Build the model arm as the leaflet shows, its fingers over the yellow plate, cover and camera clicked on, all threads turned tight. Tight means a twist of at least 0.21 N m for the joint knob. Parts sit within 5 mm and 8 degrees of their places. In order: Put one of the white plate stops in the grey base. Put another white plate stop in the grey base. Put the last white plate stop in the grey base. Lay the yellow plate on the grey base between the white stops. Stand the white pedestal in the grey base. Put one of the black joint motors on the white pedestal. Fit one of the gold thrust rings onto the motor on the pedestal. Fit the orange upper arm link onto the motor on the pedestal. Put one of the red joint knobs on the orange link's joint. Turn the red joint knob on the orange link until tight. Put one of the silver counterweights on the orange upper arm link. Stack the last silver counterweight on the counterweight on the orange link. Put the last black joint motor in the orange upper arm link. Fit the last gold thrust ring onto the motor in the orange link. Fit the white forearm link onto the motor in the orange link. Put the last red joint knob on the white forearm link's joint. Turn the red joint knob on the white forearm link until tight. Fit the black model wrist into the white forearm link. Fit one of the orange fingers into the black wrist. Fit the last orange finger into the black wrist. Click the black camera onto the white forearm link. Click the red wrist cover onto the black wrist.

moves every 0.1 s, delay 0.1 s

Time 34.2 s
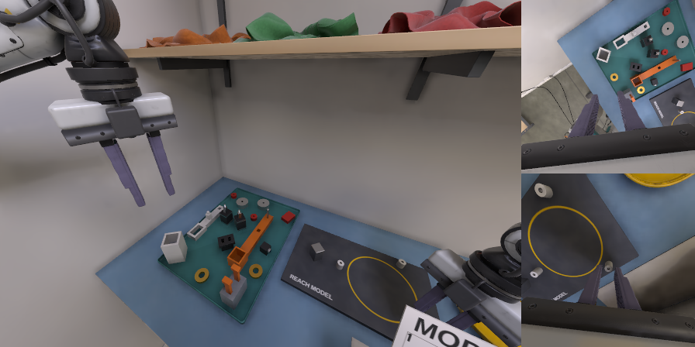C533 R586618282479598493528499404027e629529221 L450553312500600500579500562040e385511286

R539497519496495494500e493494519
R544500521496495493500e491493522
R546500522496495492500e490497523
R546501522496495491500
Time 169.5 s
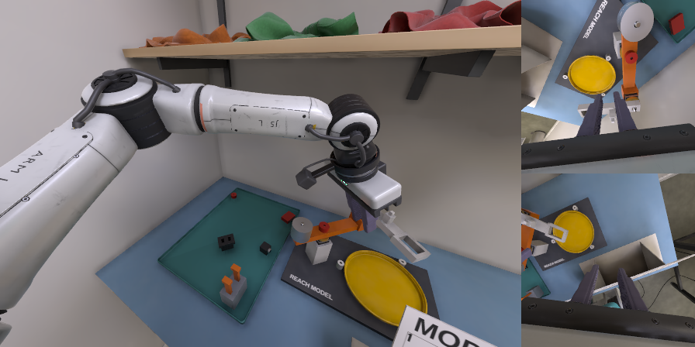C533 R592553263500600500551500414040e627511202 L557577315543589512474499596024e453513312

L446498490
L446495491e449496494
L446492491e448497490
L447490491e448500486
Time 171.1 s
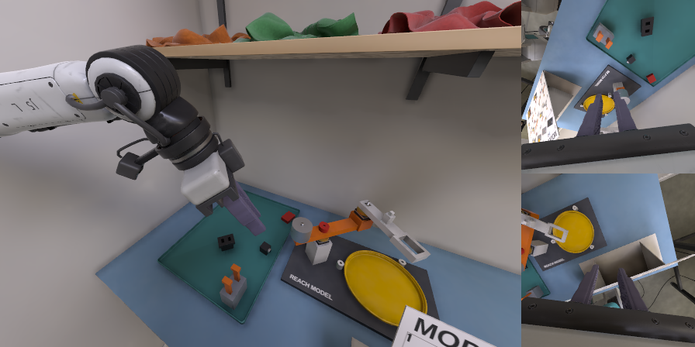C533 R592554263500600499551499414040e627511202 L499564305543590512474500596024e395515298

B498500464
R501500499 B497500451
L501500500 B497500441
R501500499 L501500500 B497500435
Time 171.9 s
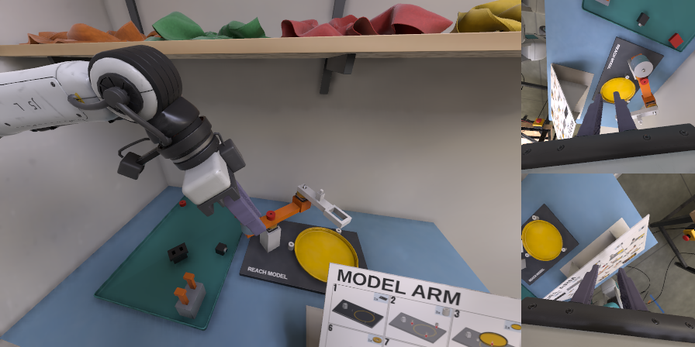C533 R592554263500600500551500414040e626511198 L499564305543590512474500596024e398515300

B498500450
B499500462
R499500500 L499500500 B499500476
R499500501
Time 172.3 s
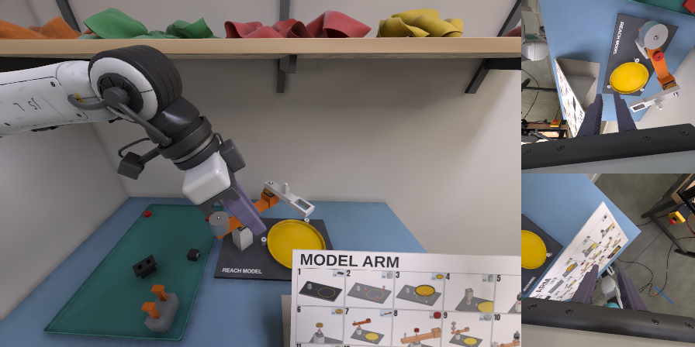C533 R592554263500600500551500414040e627511202 L499564305543590512474500596024e396515298

R499500501 L499500500
R499500501
hold
hold
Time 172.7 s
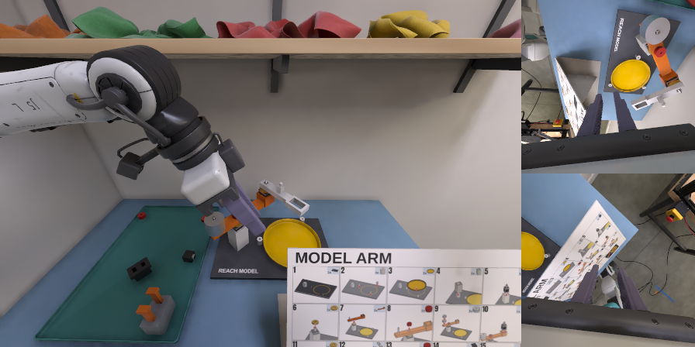C533 R592554263500600499551499414040e627511202 L499564305543590512474500596024e396515298

L490504506500494501500
L478508514499486502500
L467512521498479503500
L459516526498474504518
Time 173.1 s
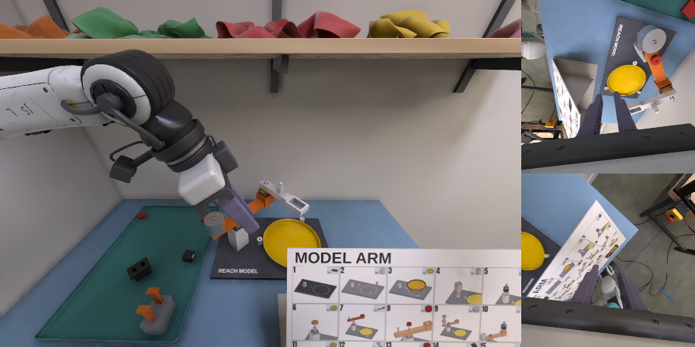C533 R592554263500600499551499414040e627511202 L494566308540590516464500593024e393517296

L456517527498471504500
L454518527497471504500
L454518527497471504500e486510487
L454517526496470504500e487508488
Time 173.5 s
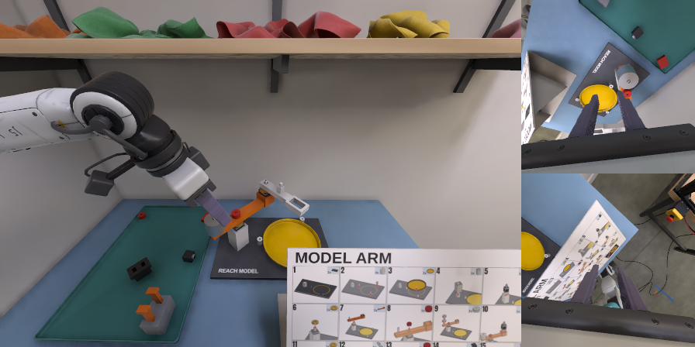C533 R592554263500600500551500414040e627511202 L475573320526593526429501570042e384523290

L455516526496470503500
L455517526496471503500
L455517525496471502500
L455517524496471502500
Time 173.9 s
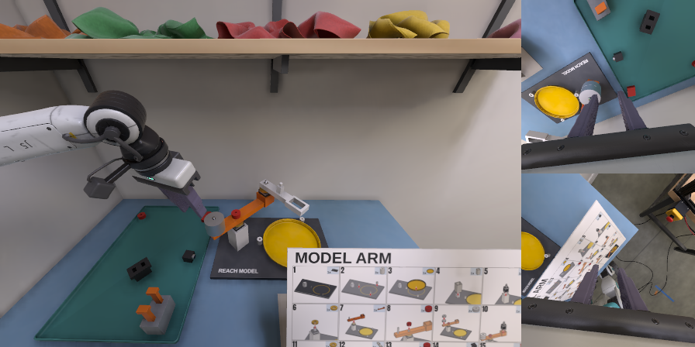C533 R592554263500600500551500414040e627511202 L455581331510596528405500532042e379528285

L455517524496471501500
L456517525496471500500
L456517524496471500500
L457517524496471500500e500500500
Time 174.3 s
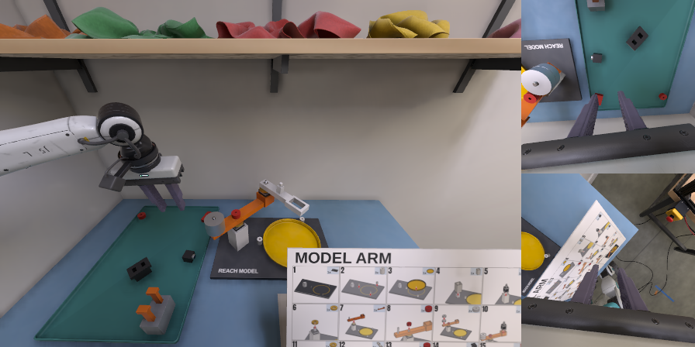C533 R592554263500600500551500414040e627511202 L435589342498597522401501487042e377532283

L457517524496471499500
L458516524496472498500
L458517524497472498500
L458516525498471498500
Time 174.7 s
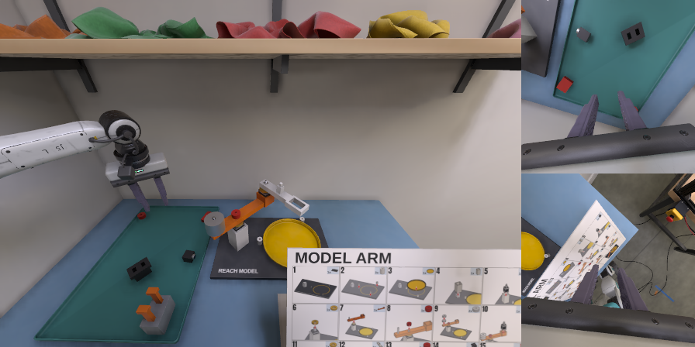C533 R592554263500600500551500414040e627511202 L415597353492599512417500445042e377533284

L459516525498471497500
L460517525498472496500
L461517524499472496500
L464518523499473497500
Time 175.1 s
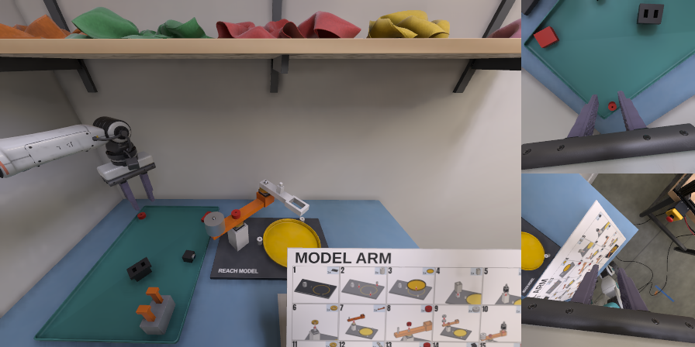C533 R592554263500600500551500414040e627511202 L394605365494600503454499411042e383534291

L471524520500475497500
L479530516501477497500
L488529510501482498500
L496523505501489498500
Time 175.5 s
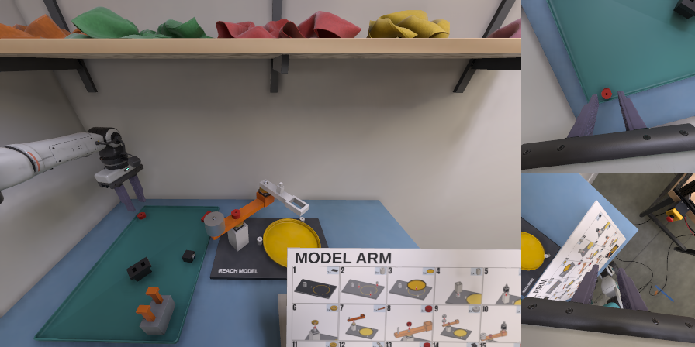C533 R592554263500600500551500414040e627511202 L383615372498600500486499401042e389538298

L500513503501495499500
hold
hold
hold
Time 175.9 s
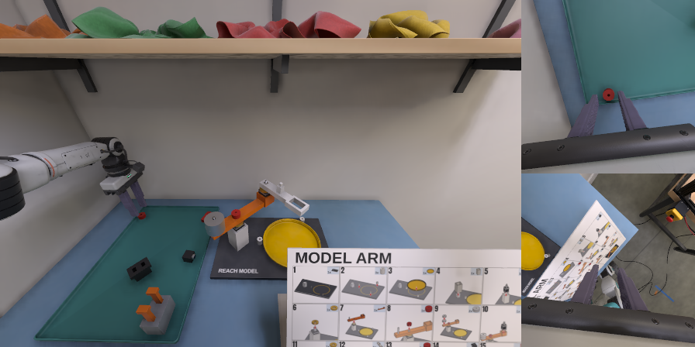C533 R592554263500600500551499414040e627511202 L382622373500600500497500400042e391541300

L499508499
L498516499e502503503
L498518499
L499515500
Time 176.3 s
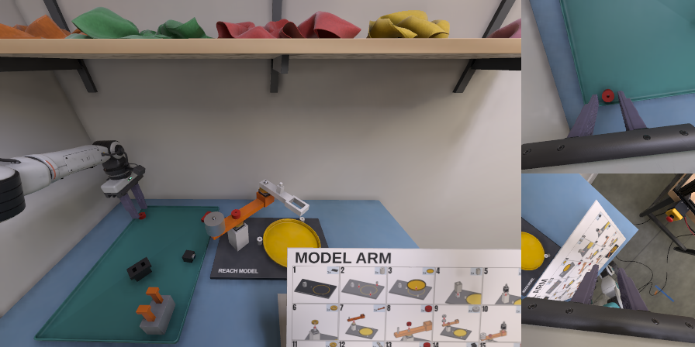C533 R592554263500600499551499414040e627511202 L381626373500600500497500400042e392542300

L500509500
hold
hold
L500500500500500500460
L500500500500500500460
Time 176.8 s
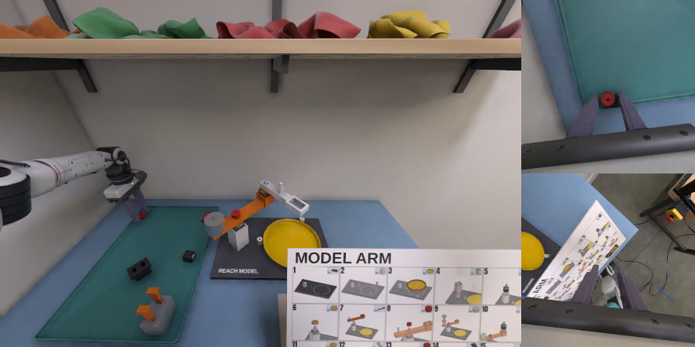C533 R592554263500600499551499414040e627511202 L381629373500600500497500400042e392543301

L500500500500500500460
L500500500500500500466
hold
hold
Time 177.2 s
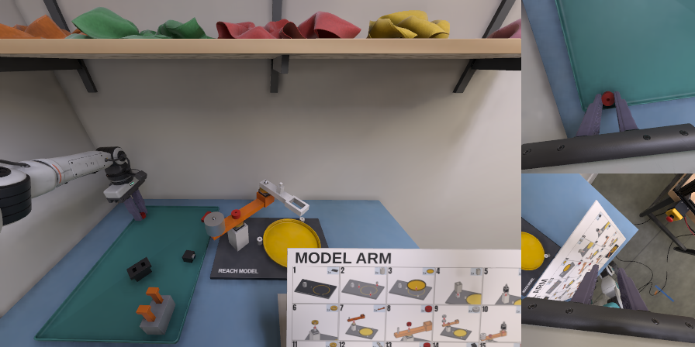C533 R592554263500600499551499414040e627511202 L381629373500600500497500400025e392543301

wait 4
L500490500
L502480500
L515477498
L529478497500499499500
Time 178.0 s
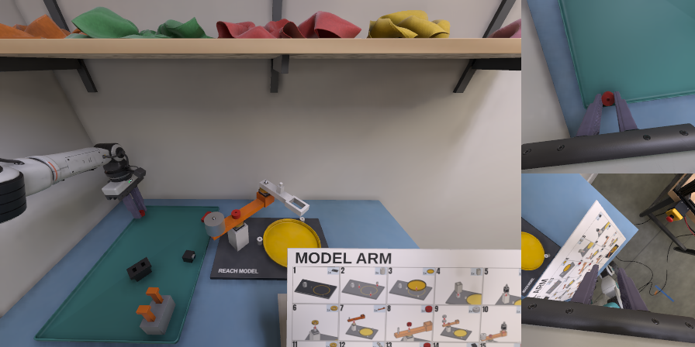C533 R592554263500600499551499414040e627511202 L382624373500600500497500400025e390540299

L541478497499498499500
L548478496
L551479496499499499500
L550479496500498498500
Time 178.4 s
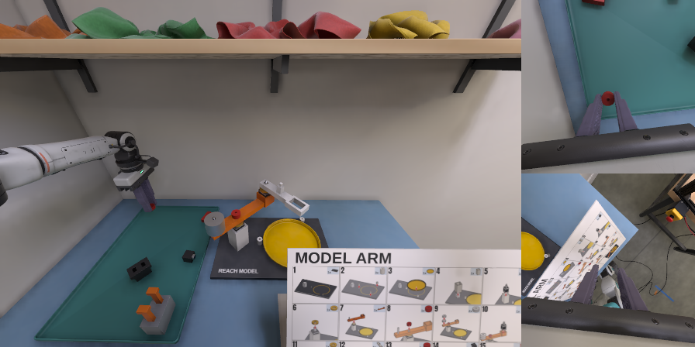C533 R592554263500600499551499414040e627511202 L401614371500600500499500400025e389535298

L550479496
L550479496499499498500e512488509
L550480496499499498500e515487511
L550480496500498498500
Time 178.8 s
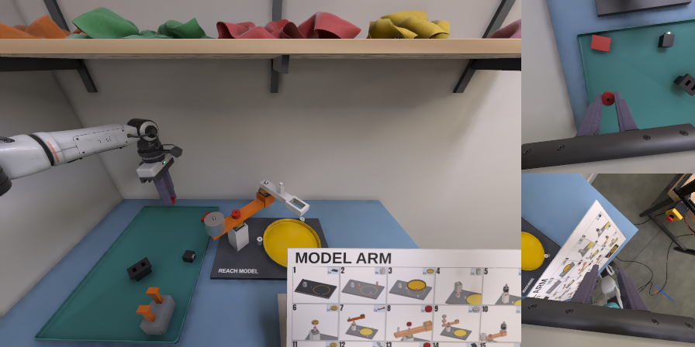C533 R592554263500600499551499414040e627511202 L421606369502600500501500400025e392531300

L550480496
L550479496499499499500
L551479496499499499500
L550479496500498498500
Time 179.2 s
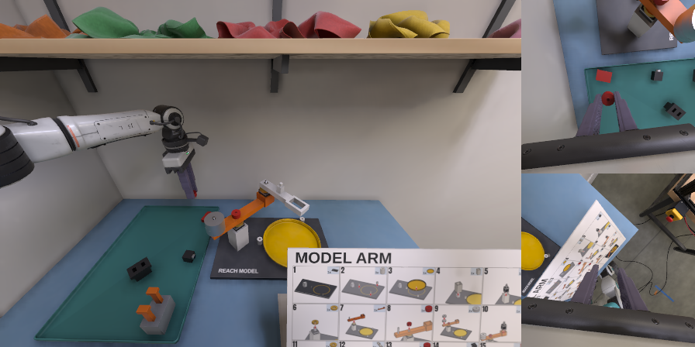C533 R592554263500600499551499414040e627511202 L443596367504600500503500400025e400526304

L550479496
L550479497500499499500
L550479497500498499500e533486510
L550480496500498498500e533486508
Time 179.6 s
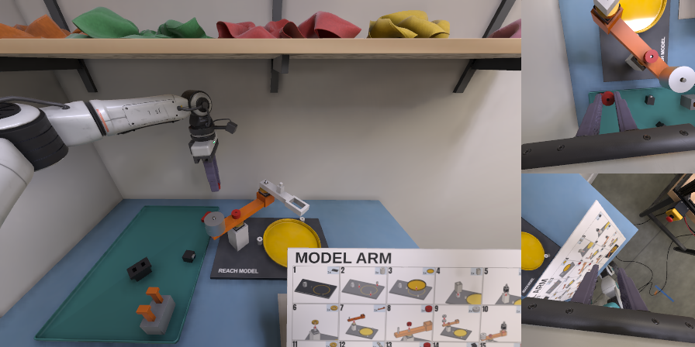C533 R592554263500600499551499414040e627511202 L469586365506600500506499400025e416520311

L550480496
L550479497500499498500
L550482497
L547486496500499499500
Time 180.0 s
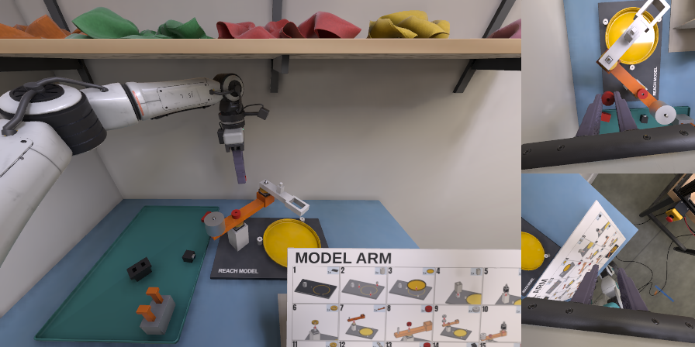C533 R592554263500600499551499414040e627511202 L488578364508600500508499400025e428516313

L535496497
L521505499501499499500
L509506500
hold
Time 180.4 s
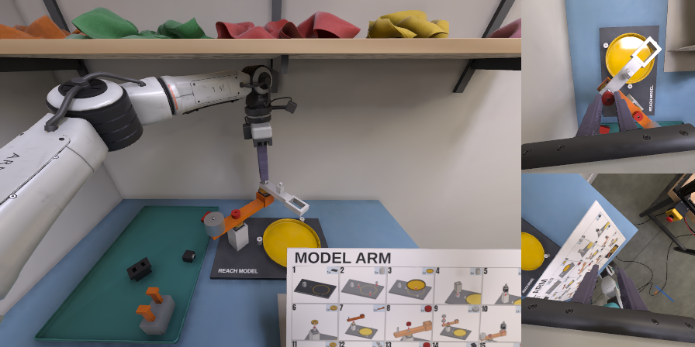C533 R592554263500600499551499414040e627511202 L504575363508600500510499400025e442516314

L500500500
hold
hold
L499501500
L499502500499500501500
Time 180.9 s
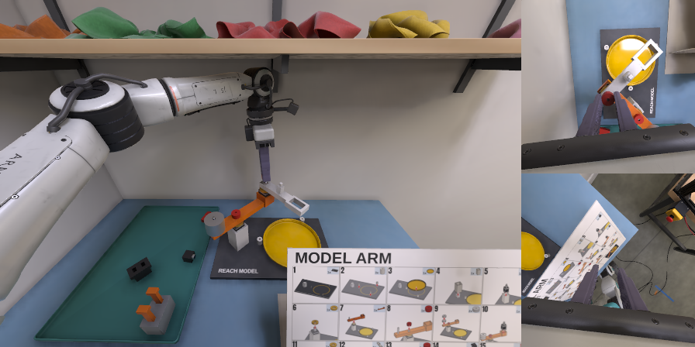C533 R592554263500600499551499414040e627511202 L505576362509600500510499400025e442516314

L500503500499500502500
L501504500500500503500
L500505500500500505500
L500505500500500505500
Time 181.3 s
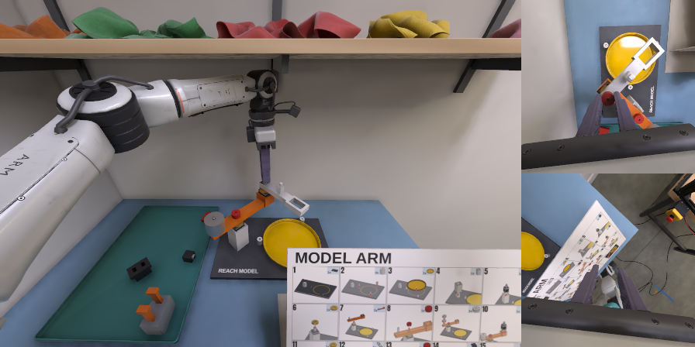C533 R592554263500600499551499414040e627511202 L505578362504600499510499400025e445517314

L500505500501500504500
L500505500
L500503500500500501500
hold
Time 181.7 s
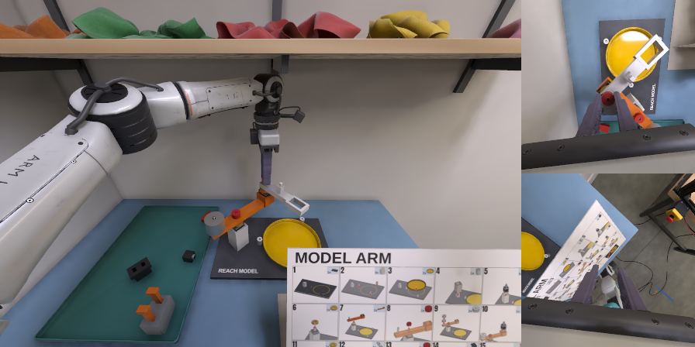C533 R592554263500600500551499414040e627511202 L505579363500600500510500400025e447517314

hold
hold
L499502500500522500504
L500502500500544500500
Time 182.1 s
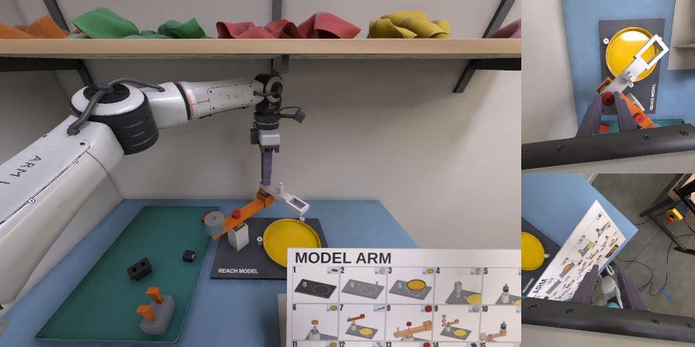C533 R592554263500600500551499414040e627511202 L505579363500600500505500400025e448517314

L499502500500550500500
L499502500500551500500
L499502500500552500500
L499502500500552500500
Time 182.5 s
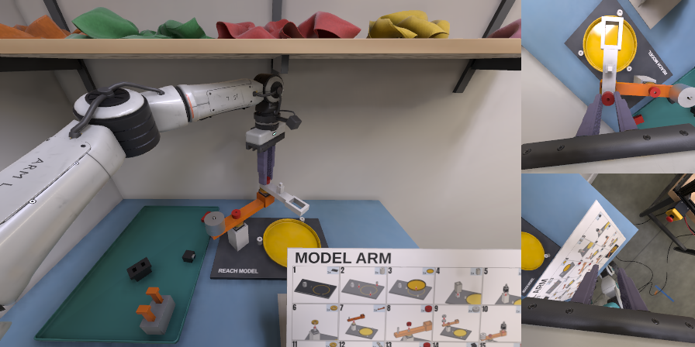C533 R592554263500600500551499414040e627511202 L505579363500600500434500425025e447518314

L499502499500552500500
L499502499500552500500
L499502500500552500500
L499502500500552500500
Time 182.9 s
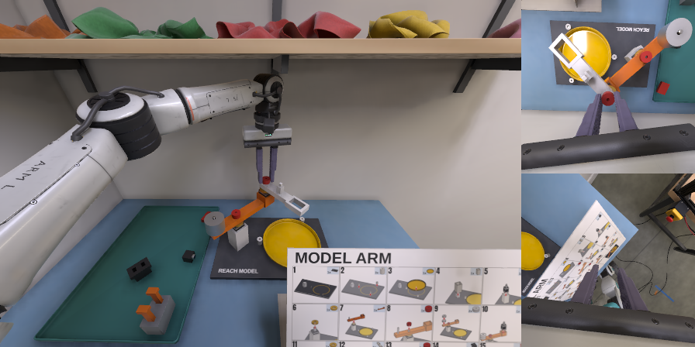C533 R592554263500600500551499414040e627511202 L505579363500600500400500504025e447520315

L499502500500551500500
L499502500500551500500
L499502500500552500500
L499502500500552500500
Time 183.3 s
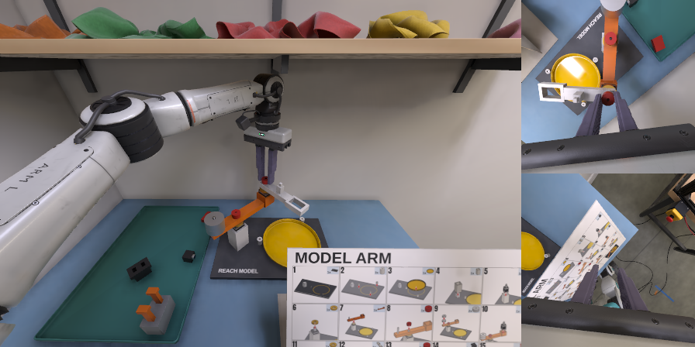C533 R592554263500600500551499414040e627511202 L505579363500600500425500566025e447521315

L499502500500552500500
L499502500500552500500e499500500
L499502500500552500500
L499502500500551500500
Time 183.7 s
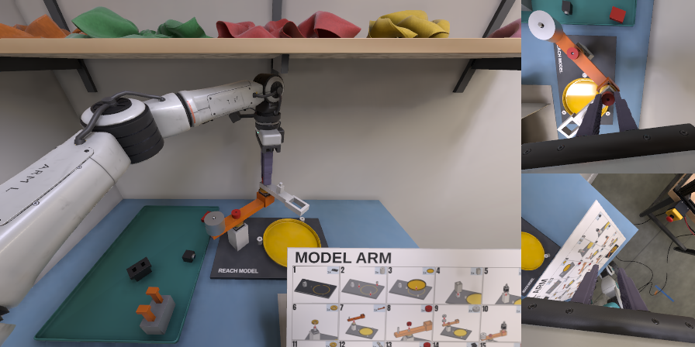C533 R592553263500600499551499414040e627511202 L505579363500600500495500600025e447522315

L499502500500551500500
L499502500500552500500
L499502500500552500500
L499502500500552500500
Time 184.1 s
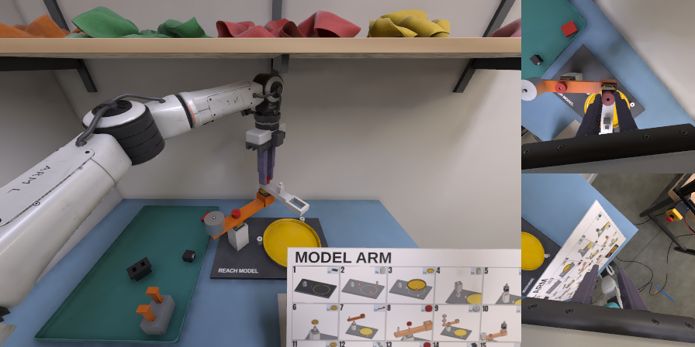C533 R592553263500600500551499414040e627511202 L505579362500600500567500574025e447523315

L499502500500552500500
L499502500500552500500
L499502500500552500500
L499502500500551500512
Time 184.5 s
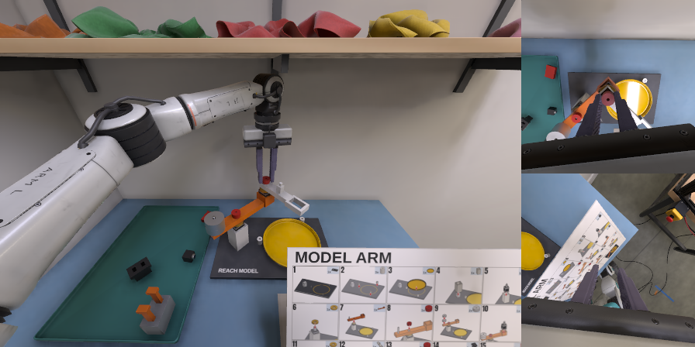C533 R592553263500600500551499414040e627511202 L505579362500600500600500495025e447524316

L499502500500551500500
L499502500500548500500
L499502500500530500500
L500501500500511500500
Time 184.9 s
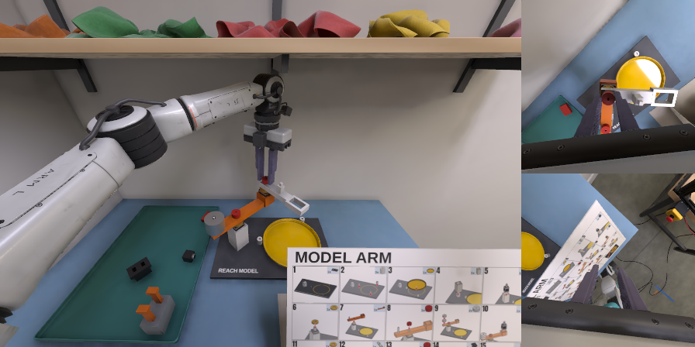C533 R592553263500600499551499414040e627511202 L504580362500600500577500436037e447525316

hold
hold
hold
hold
L500500501500477500500
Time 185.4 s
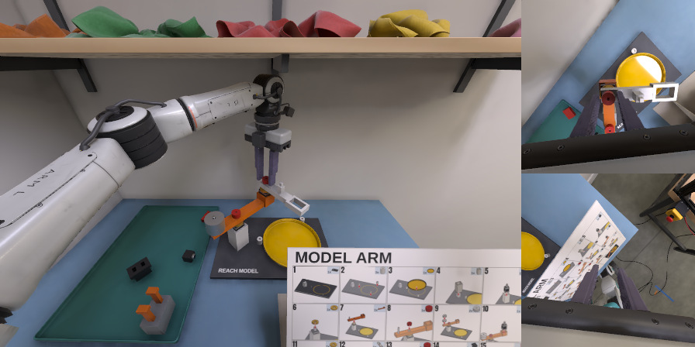C533 R592553263500600499551499414040e627511202 L505579362500600500576500435037e447525316

L500500501500454500500
L500500500500447500500e499496499
L500500500500446500500
L500500500500446500500
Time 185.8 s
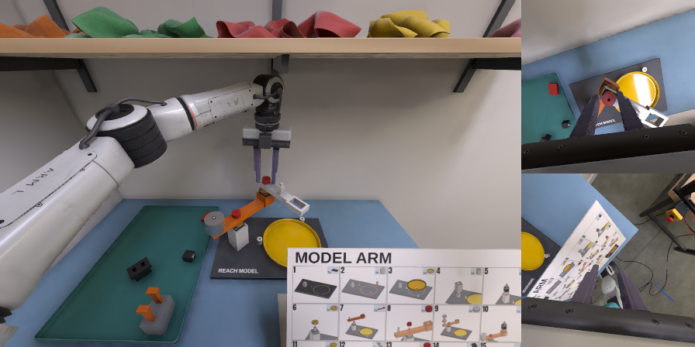C533 R592554263500600500551499414040e627511202 L505580363500600500600500505037e447524316

L500500499500446500500
L500500500500446500500
L500500500500446500500
L500500500500447500500
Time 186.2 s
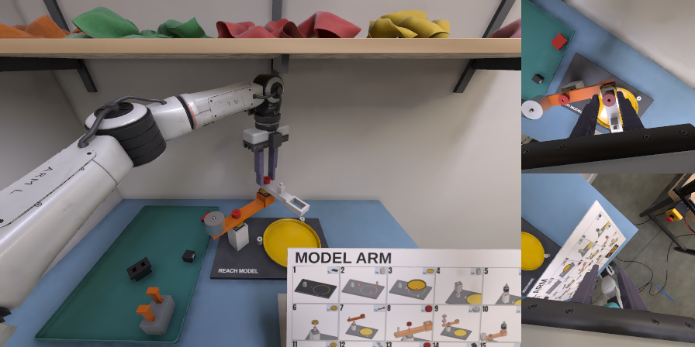C533 R592554263500600499551499414040e627511202 L505580362500600500571501570037e447524316

L500500500500447500500
L500500500500446500500
L500500500501446500500e498494499
L500500500501446500500
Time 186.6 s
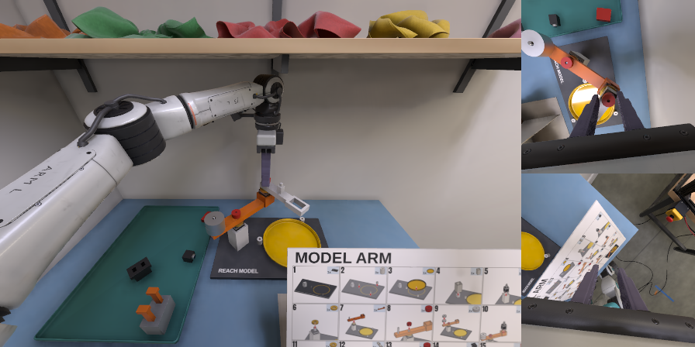C533 R592554263500600499551499414040e627511202 L505580362500600500486500599037e447522315

L499499500500446500500
L500500500500447500500
L500500500500447500500
L500500500500446500500
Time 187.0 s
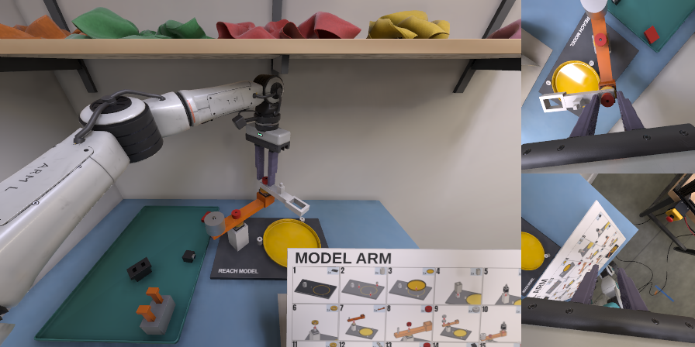C533 R592554263500600499551499414040e627511202 L505580362500600500424500565037e447521315

L500499500500446500500
L500500500500446500500
L500500500500446500500
L500500500500447500500
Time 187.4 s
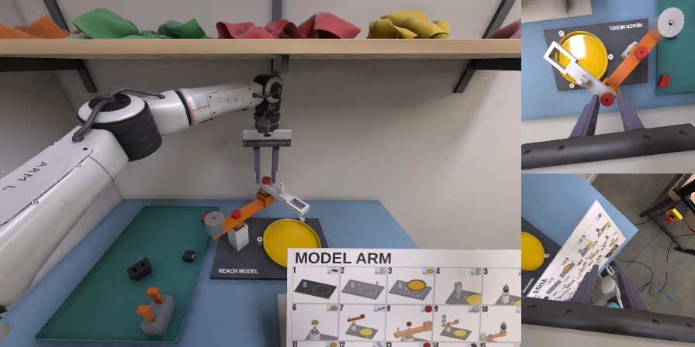C533 R592554263500600499551499414040e627511202 L505580362500600500403500477037e447520315

L500500500500447500500
L500500500500446500500e502494499
L500500500500446500500
L500499500500446500500
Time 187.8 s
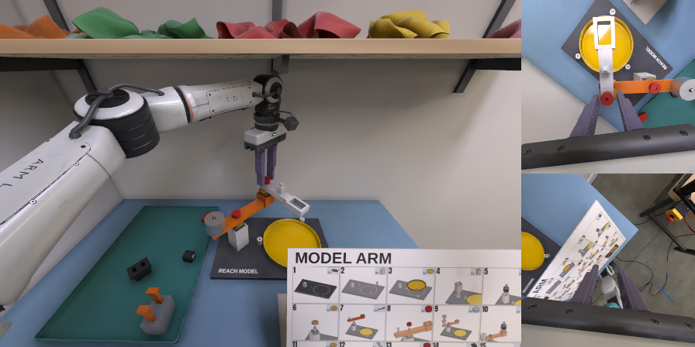C533 R592554263500600499551499414040e627511202 L505579362500600500451500413037e447518314

L499500500500446501482
L500500500500447500500
L501500500500451500500
L500500500500469500500
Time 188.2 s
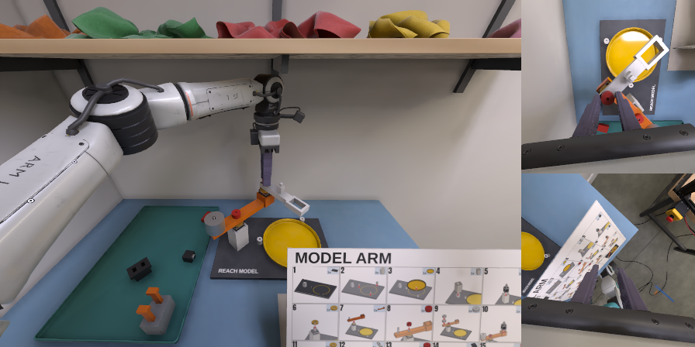C533 R592554263500600499551499414040e627511202 L505579362500600500520500402026e447517314

hold
hold
L500500500499500500494
hold
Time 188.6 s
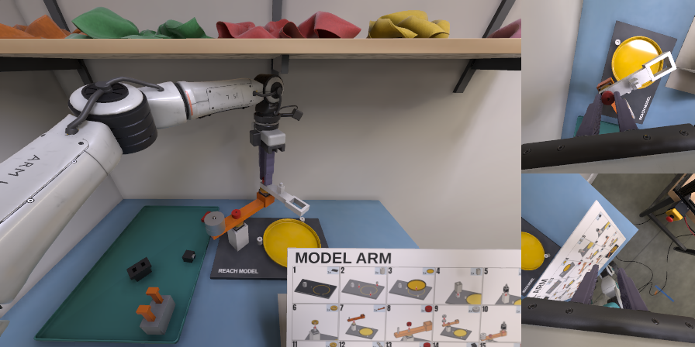C533 R592554263500600499551499414040e627511202 L505579362500600500538500407025e447517314

hold
L500500500500523500500
L500500500500546500500
L500500500500553500500
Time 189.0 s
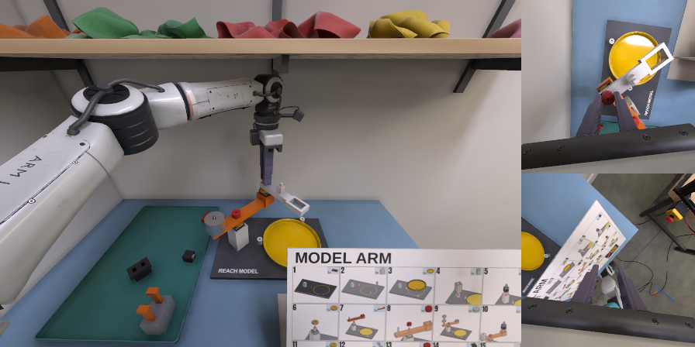C533 R592554263500600499551499414040e627511202 L505579362500600500504500400025e448518314

L500500500500554500500
L500500499500554500500
L500500500500554500500
L500500500500554500500
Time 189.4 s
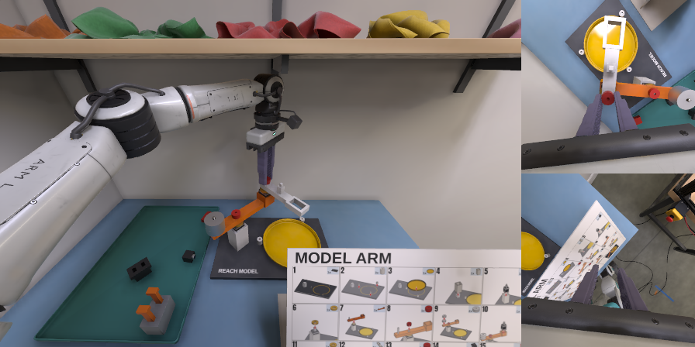C533 R592554263500600499551499414040e627511202 L505579362500600500429500430025e448519314

L500501500500554500500
L500501500500554499500
L500501500500553499500
L500501499500553500500e499500500
